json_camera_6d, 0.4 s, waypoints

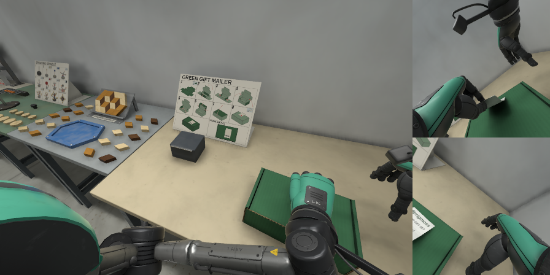R 432 136 391, 4 80 60, 44 -55 71, 96, tips 15 -12 123, 21 106 124, 4 106 125, -13 107 121, -28 104 102. L 253 140 395, 32 34 89, -39 90 -20, 0, tips 15 -42 124, 16 -53 125, 6 -45 64, -10 -42 58, -22 -41 52. Base. Head 26 33. Camera 513, -3 -80 -61
{"right": {"position": [0.432, 0.136, 0.391], "rotation": [-0.899, -0.238, 0.368, 0.437, -0.554, 0.708], "gripper": 0.096, "thumb": [0.015, -0.012, 0.123], "index": [0.021, 0.106, 0.124], "middle": [0.004, 0.106, 0.125], "ring": [-0.013, 0.107, 0.121], "little": [-0.028, 0.104, 0.102]}, "left": {"position": [0.253, 0.140, 0.395], "rotation": [0.865, 0.282, -0.415, -0.390, 0.899, -0.201], "gripper": 0.000, "thumb": [0.015, -0.042, 0.124], "index": [0.016, -0.053, 0.125], "middle": [0.006, -0.045, 0.064], "ring": [-0.010, -0.042, 0.058], "little": [-0.022, -0.041, 0.052]}, "base": [0.000, 0.000, 0.000], "head": [0.453, 0.582]}

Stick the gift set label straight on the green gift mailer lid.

{"right": {"position": [0.432, 0.136, 0.391], "rotation": [-0.899, -0.238, 0.368, 0.437, -0.554, 0.708], "gripper": 0.096, "thumb": [0.015, -0.013, 0.123], "index": [0.022, 0.106, 0.124], "middle": [0.004, 0.106, 0.125], "ring": [-0.013, 0.107, 0.122], "little": [-0.028, 0.104, 0.102]}, "left": {"position": [0.252, 0.142, 0.396], "rotation": [0.865, 0.282, -0.414, -0.390, 0.898, -0.203], "gripper": 0.000, "thumb": [0.016, -0.048, 0.122], "index": [0.018, -0.046, 0.123], "middle": [0.006, -0.045, 0.064], "ring": [-0.010, -0.041, 0.058], "little": [-0.021, -0.041, 0.053]}, "base": [0.000, 0.000, 0.000], "head": [0.453, 0.582]}
